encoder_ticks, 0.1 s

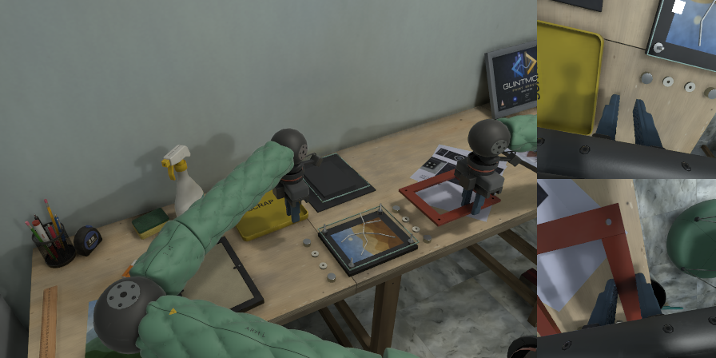R joints 90 60 -85 135 93 -93 -12, 543 -219 68, 0 1 -100, -100 4 0, 26. L joints 95 49 -90 111 94 -92 -31, 729 207 92, 0 0 -100, -100 4 0, 20. Torso joints 447. Camera -35 563 844, 75 -29 -60, -42 -90 -9
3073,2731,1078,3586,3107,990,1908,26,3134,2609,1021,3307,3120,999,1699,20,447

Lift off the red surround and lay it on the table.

3058,2746,1067,3589,3084,1000,1895,0,3135,2608,1021,3307,3120,998,1699,20,447
